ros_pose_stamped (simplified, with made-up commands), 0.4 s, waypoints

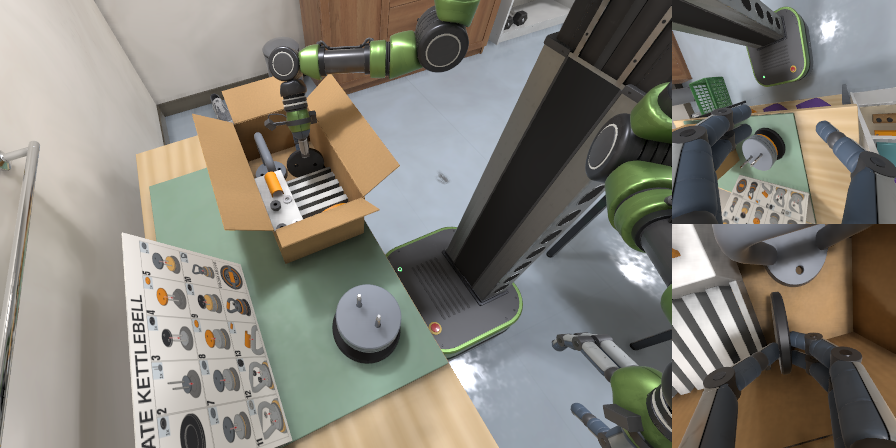R 419 -347 123, -1 -10 -99, -17 -98 10, 5, tips 0 -11 144, 12 11 147, -12 12 146. L 264 390 264, -15 -40 -90, 30 85 -43, 70, tips 0 44 145, 12 -43 147, -12 -43 147. Base. Camera 575 333 776, -18 -52 -83, -92 40 -5
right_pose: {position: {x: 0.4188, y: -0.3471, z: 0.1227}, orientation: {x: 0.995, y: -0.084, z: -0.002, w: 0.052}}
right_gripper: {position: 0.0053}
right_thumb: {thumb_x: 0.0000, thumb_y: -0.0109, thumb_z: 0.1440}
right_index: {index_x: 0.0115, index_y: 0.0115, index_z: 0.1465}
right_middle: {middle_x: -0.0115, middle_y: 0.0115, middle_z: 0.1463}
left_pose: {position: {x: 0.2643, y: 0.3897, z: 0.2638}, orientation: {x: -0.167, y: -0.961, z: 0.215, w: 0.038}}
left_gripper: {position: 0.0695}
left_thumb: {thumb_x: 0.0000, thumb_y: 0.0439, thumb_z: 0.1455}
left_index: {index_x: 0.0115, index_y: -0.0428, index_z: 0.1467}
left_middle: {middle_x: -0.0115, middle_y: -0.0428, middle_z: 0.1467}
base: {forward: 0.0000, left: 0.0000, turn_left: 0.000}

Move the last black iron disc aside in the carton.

right_pose: {position: {x: 0.4188, y: -0.3460, z: 0.1523}, orientation: {x: 0.997, y: -0.076, z: -0.003, w: 0.020}}
right_gripper: {position: 0.0091}
right_thumb: {thumb_x: 0.0000, thumb_y: -0.0137, thumb_z: 0.1444}
right_index: {index_x: 0.0115, index_y: 0.0138, index_z: 0.1467}
right_middle: {middle_x: -0.0115, middle_y: 0.0137, middle_z: 0.1464}
left_pose: {position: {x: 0.2644, y: 0.3895, z: 0.2637}, orientation: {x: -0.167, y: -0.961, z: 0.215, w: 0.038}}
left_gripper: {position: 0.0700}
left_thumb: {thumb_x: 0.0000, thumb_y: 0.0440, thumb_z: 0.1455}
left_index: {index_x: 0.0115, index_y: -0.0431, index_z: 0.1467}
left_middle: {middle_x: -0.0115, middle_y: -0.0431, middle_z: 0.1467}
base: {forward: 0.0001, left: 0.0001, turn_left: 0.000}
